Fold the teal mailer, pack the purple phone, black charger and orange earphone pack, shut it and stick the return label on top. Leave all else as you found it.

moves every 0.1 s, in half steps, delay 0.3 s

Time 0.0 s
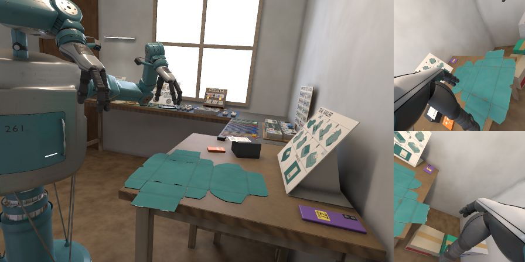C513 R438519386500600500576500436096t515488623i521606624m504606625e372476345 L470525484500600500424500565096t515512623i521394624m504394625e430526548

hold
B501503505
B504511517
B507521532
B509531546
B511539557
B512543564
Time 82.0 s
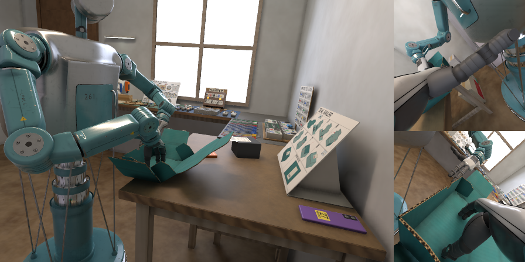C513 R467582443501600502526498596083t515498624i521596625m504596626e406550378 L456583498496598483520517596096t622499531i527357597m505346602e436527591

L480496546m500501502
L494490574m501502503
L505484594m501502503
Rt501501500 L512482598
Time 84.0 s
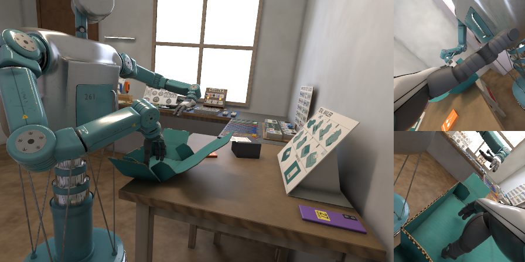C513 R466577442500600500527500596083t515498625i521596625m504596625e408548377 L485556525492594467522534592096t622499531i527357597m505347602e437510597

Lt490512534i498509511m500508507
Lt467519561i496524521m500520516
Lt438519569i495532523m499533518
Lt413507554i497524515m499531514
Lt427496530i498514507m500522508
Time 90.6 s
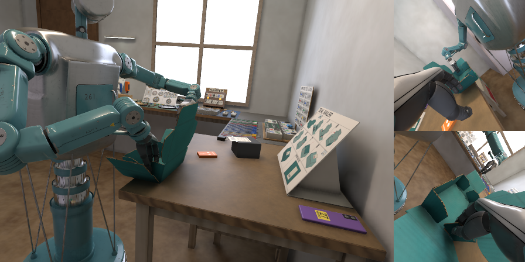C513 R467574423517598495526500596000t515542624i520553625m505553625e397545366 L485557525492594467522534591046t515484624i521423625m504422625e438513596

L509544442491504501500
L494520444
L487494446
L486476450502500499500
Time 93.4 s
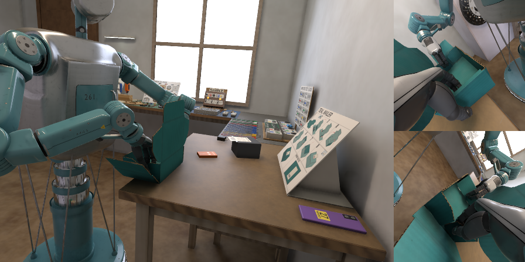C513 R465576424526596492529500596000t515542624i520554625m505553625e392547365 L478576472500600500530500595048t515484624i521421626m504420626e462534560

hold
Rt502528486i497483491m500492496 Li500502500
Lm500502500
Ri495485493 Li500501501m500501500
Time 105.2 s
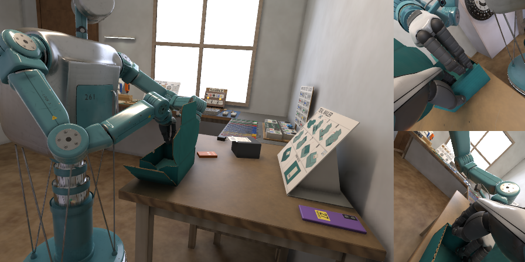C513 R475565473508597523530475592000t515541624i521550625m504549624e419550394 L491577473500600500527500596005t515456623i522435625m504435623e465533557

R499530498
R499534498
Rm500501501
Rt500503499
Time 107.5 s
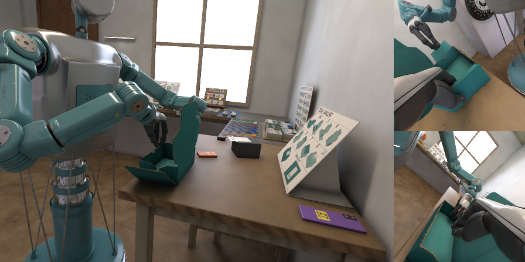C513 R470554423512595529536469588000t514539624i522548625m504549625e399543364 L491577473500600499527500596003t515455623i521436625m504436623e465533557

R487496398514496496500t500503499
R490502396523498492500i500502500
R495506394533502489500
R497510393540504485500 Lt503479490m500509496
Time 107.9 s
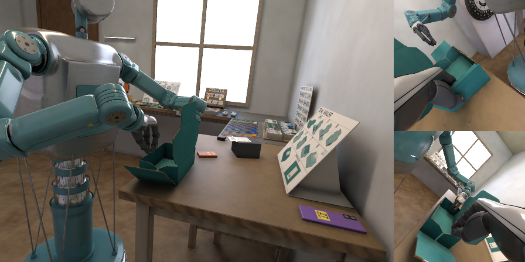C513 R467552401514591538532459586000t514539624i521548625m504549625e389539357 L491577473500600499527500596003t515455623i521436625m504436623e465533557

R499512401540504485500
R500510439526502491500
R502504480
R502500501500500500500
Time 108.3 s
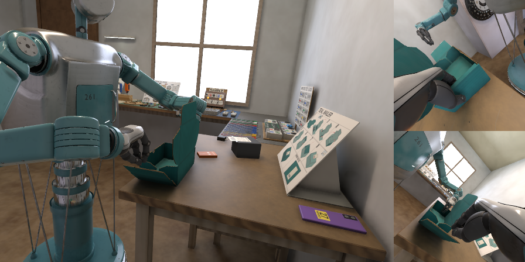C513 R467553383524577559529436572000t514539624i521548625m504549625e386541357 L491577473500600500527500596003t515455623i521436625m504436623e465533557

R501502502
Rt500503499i501502500
R502522507509502497500
R507556519524506491500
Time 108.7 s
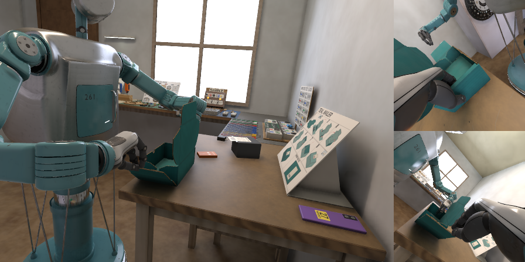C513 R467554380525574562528433569000t514539624i521548625m504549625e387541358 L491577473500600500527500596003t515455623i521436625m504436623e465533557

R508572530526508489500
R510556536517504493500i500502500
R511534539 Li499514495m501510495
R512526543498500501500
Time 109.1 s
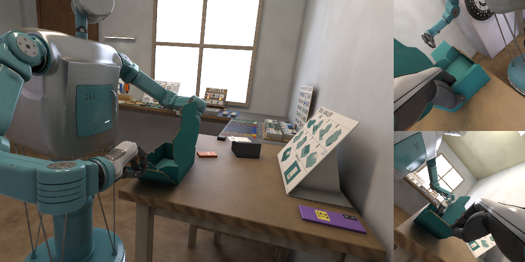C513 R468563384531564570526423559000t514539624i522548625m504549625e387547364 L491577473500600500527500596003t515455623i521436625m504436623e465533557

R512508541488496505500
R511480539474488511500
R512462535465486512500
R513460540467486513500
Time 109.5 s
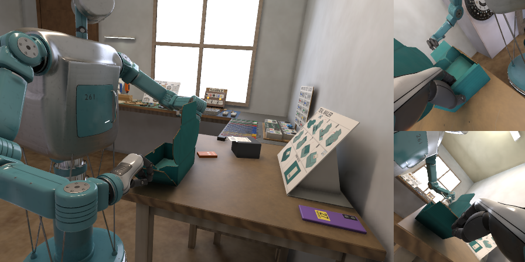C513 R471568393530565570526424559000t514539624i522548625m504549625e388551368 L491577473500600500527500596003t515455623i521436625m504436623e465533557

R512464541472488510500
R512466543474490509500t500502499
R510476535479492506500
R505488516
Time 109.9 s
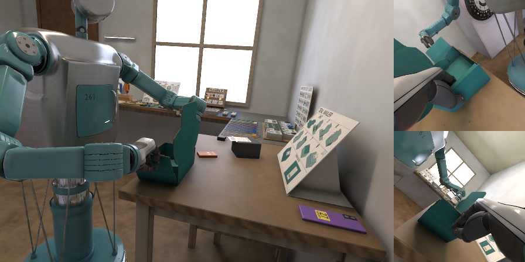C513 R473561400517582555525442578000t514539624i522548625m504549625e393545364 L491577473500600500527500596003t515455623i521436625m504436623e465533557

hold
hold
hold
hold
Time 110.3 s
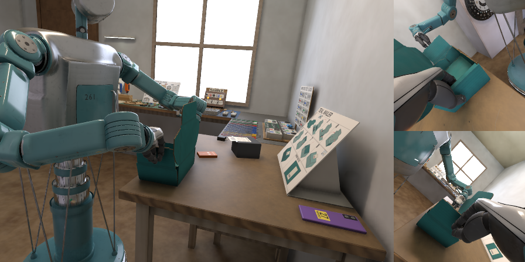C513 R474558404513587548523451584000t514539624i521548625m504549625e397543363 L491577473500600500527500596003t515455623i521436625m504437623e465533557

R503508511493498502500t501500499i501506501m500503500
R504516520486496504500t500490501i501515503m500512502
R506512523t500479501i502527502m500523502
R505504518500498500500t500478500i501528500m500523500
R505500518504500499500i499519498m500517499
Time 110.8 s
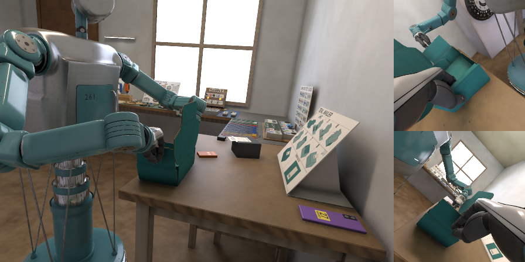C513 R474559406512589545523454586000t514538624i522549625m504550625e398543363 L491577473500600500527500596003t515455623i521436625m504437623e465533557

R504500520i499509498m500514498
R506506529502500499500t501498500m500510498
R509512538m500507499
R512520543500500500500i499500500
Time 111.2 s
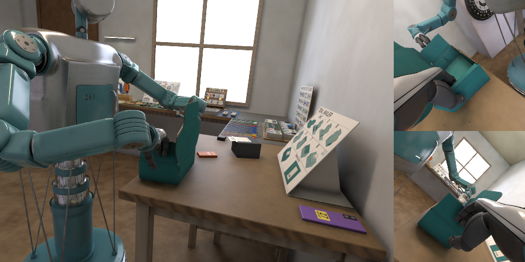C513 R475560410511589544523454586047t514515624i522578626m504577625e399544365 L491577473500600500527500596003t515455623i521436625m504437623e465533557

R512528543496500501500i499500500m500502501
R510536541489500503500t500501500i499502500m500500501
R508542536480500504500m500496501
R506544527466498508500i500503501m500495501
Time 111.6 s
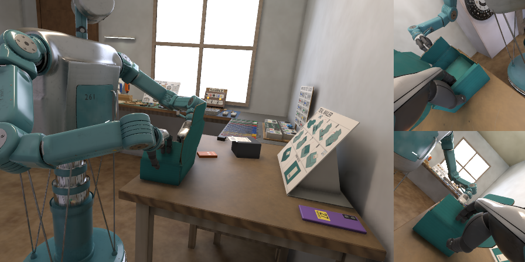C513 R477563417511589545522454586049t515515624i521575625m504583624e402546369 L491577474500600500527500596003t515455623i521437625m504437623e465533557

R504544516455500511500 Lt502479490i500513496m500510495
R501538504448500513500i500501500m500497500
R500530500450500512500
R501516498469500507500i500499499m500498500
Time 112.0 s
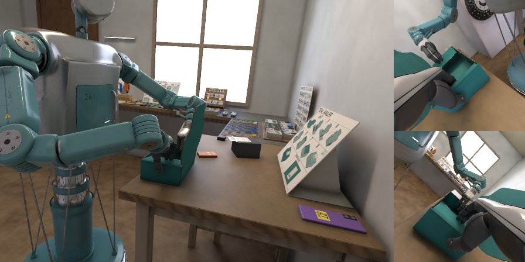C513 R479573424505597523523476594049t515515624i521579626m504580625e407545371 L491577473500600500527500596003t515455623i521436625m504437623e465533557

Ri500499500
hold
Ri500499500
hold
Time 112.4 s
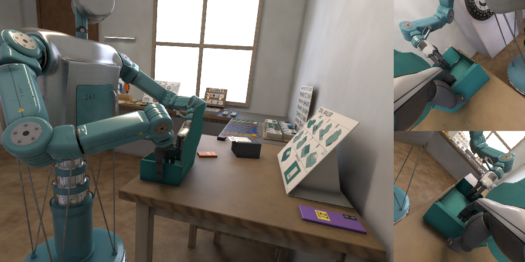C513 R479577423500600500524500597048t515515624i521579625m504578625e412542372 L491577473500600500527500596003t515455623i522436625m504437623e465533557

R501502498t500505500i500495500
Rm500501500
R501502496i500501500
R499502496t500504500
R499502496i500501500
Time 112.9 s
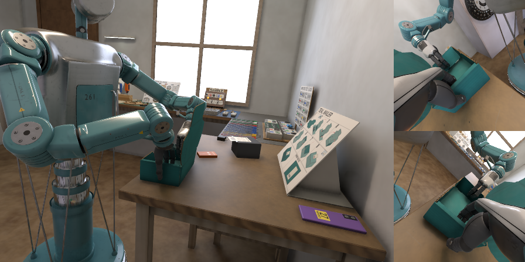C513 R479577423500600500524500597045t515518624i521577625m504578625e412542372 L491577473500600500527500596003t515455623i522436625m504437623e465533557

R501502496t500503500
R501502496t500503500
R501502496t500503500
R501502496t500503500
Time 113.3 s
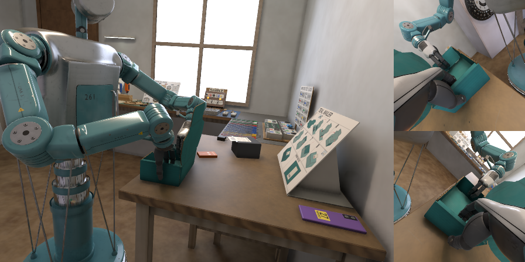C513 R479577422500600500524500597042t515522624i521579625m504579625e412542372 L491577473500600500527500596003t515455623i522436625m504437623e465533557

R501502496
Rt500502500
R501500498t500502500
Rt500502500
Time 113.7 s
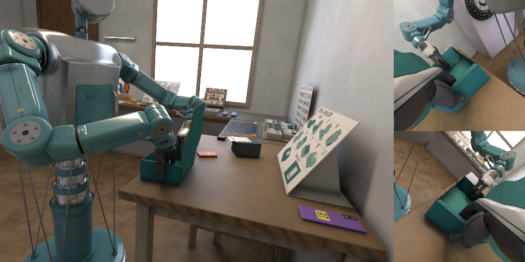C513 R479578421500600500524500597039t515526624i521579626m504580625e411542372 L491577473500600500527500596003t515455623i522436625m504437623e465533557

Rt500502500
Rt500502500
Rt500502500
Rt500502500
Lt501480491
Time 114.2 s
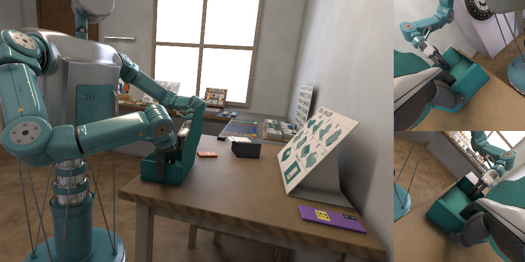C513 R479578421500600500524500597036t515529624i521579626m504580625e411542372 L491577473500600500527500596003t515455623i522436625m504437623e465533557

Rt500502500
hold
Rt500503499i500495500m500498500
Rt500503499
Ri500495499m500497499
Rt500503499
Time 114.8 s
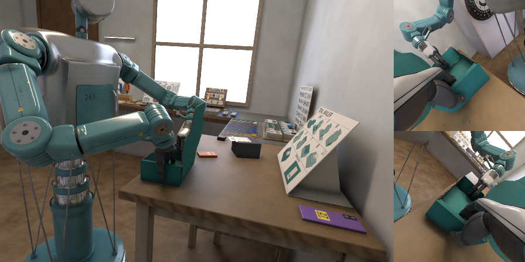C513 R479578421500600500524500597032t516532624i521578626m504579625e411542372 L491577473500600500527500596003t515455623i522436625m504437623e465533557

Rt500504499i500496499m500498500
Rt500505499i500496500m500498500
Rt500505499i500495500
Rt500506498i500494499m500497499
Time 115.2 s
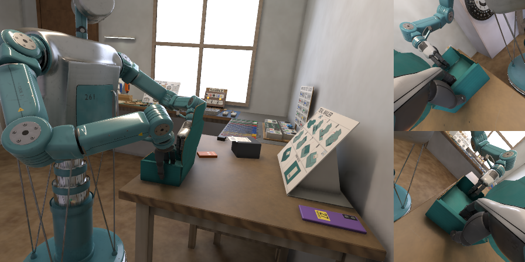C513 R479578421500600500524500597028t516534623i521576625m504577625e411542372 L491577473500600500527500596003t515455623i522436625m504437623e465533557

Rt500507498i500493499m500497500
Rt501509498m500497500
R500500500t501509497i500494499m500497500
Rt501511497i500493499m500497500
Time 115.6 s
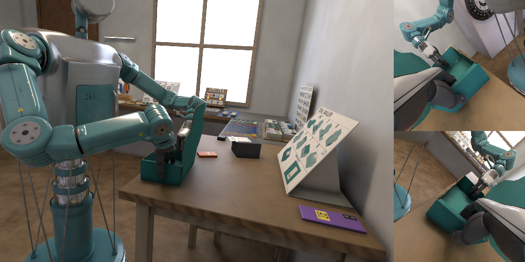C513 R479578421500600500524500597023t516536623i521573625m504575624e411542372 L491577473500600500527500596003t515455623i522436625m504437623e465533557

R498498501t501511496i499493498m500496499
Rt501512496i499493498
Rt501513495i500493498m500497499
Ri500493499
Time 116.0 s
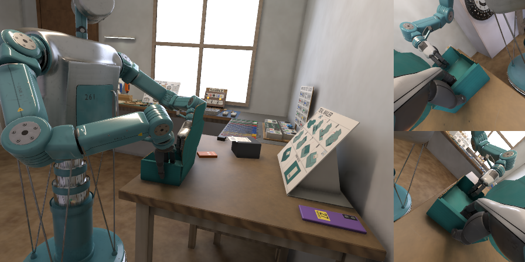C513 R479578420500600500524500597016t516539622i521569625m504571624e411542371 L491577474500600500527500596003t515456624i522437625m504438622e465533557

R501500502t501514495i500492499m500497500
Rt502515494i500491498m500497499
R501500502500500500500t502517494i500490498m500496499
Rt502518493i499490497m500496499
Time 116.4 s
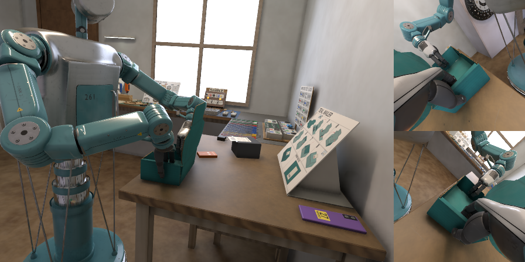C513 R479578420500600500524500597014t516540622i521568625m504570624e411542371 L491577474500600500527500596003t515456624i522437625m504438622e465533557

Rt502518492i499489497m500495499
Rt502519492i499489497m500495499
Rt502520491i500489497
Rt502520491i500490497m500496499
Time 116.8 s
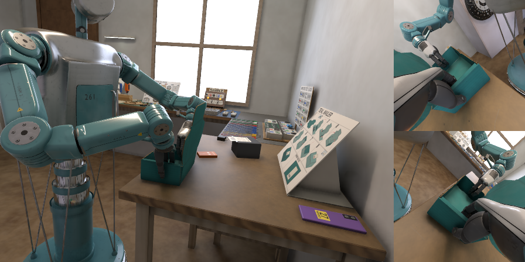C513 R479578420500600499524501597010t516542622i521566624m504567624e411542371 L491577474500600500527500596003t515456624i522437625m504438622e465533557

Rt503520491i500490497m500496499 Lt501478489i499511496m501509495
Rt503521490i500489497
Rt503522490m500496499
Ri499488496m500495498
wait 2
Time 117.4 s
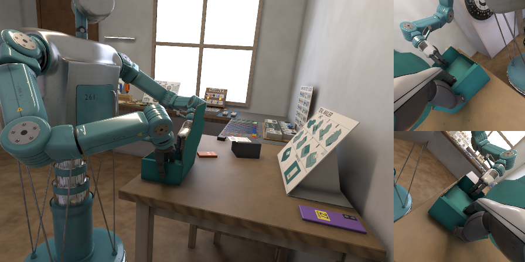C513 R479578420500600499525501597004t516544622i521563624m504564624e411542371 L491577474500600500527500596003t515457624i522438624m504438622e465533557

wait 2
R516496501 L516496490
R533492495500502500500 L534494485499502502500
R545494491 L548494479498504501500
R547498489502502501500 L551496478498504499500
R543502490 L546502481
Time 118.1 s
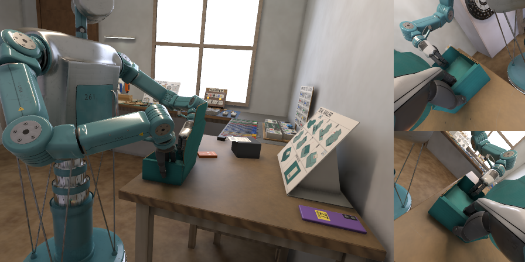C513 R482577419500600499525501597004t516544622i520563624m504564624e414541372 L495577473500600500527500596003t515457624i522438625m504439622e466533554

R535506494501502498500 L537506482
R521504498 L521504487500502500500
R510500503
hold
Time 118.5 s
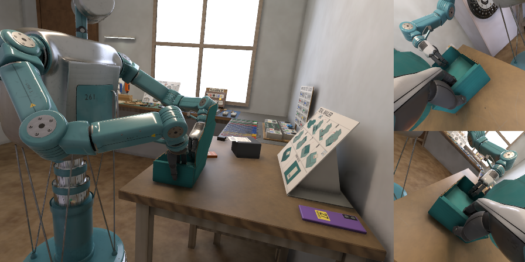C513 R490578416499600500526501596004t516544622i520563624m504564623e420538376 L505577470500600500529500596003t515457624i522438624m505438622e470531546

L499500496
hold
Lt501488496i500505499m500504498
Lt499500500i500501500m500501500
Lt500501500i500499500m500499500
Lt500501500i500498500m500498500
Lt500500499i500497500m500497500
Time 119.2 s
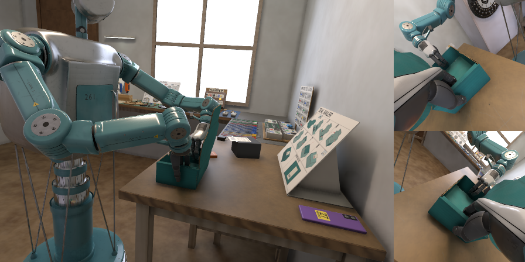C513 R491578416500600499527501596004t516544622i520563624m504564623e420538376 L506577469500600500529500596005t515458624i522438625m504438622e470531545

Lt500500499i500497500m500497500
Lt500511499i500490500m500489502
L500502500t500521499i499484500m500484503
Rt502520490m500494498 Lt500522499i499484500m500485503
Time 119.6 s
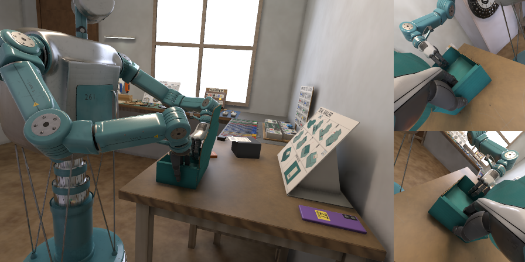C513 R492578416500600500527500596004t516545622i520563624m504565624e420538376 L506577469500600500529500596015t515464624i522433625m504434622e470531545

Rt502521489i500486495m500492497 Lt500511500i499489500m500492501
Lt500501500i500498500
Lt500497501i500505500
Li500508500
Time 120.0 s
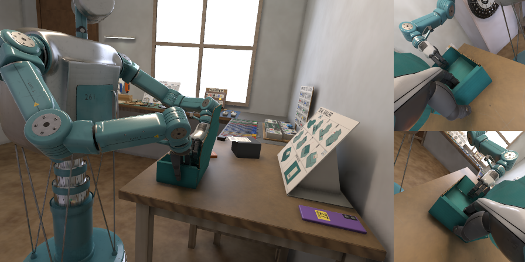C513 R492578417500600500527500596004t516546622i521564624m504565624e420538376 L505577469500600500530500596052t515484624i521415625m504418625e470531545

Li500507500
Lt500499500i500506500m500501500
Li500505500m500503500
Li500504500m500504500
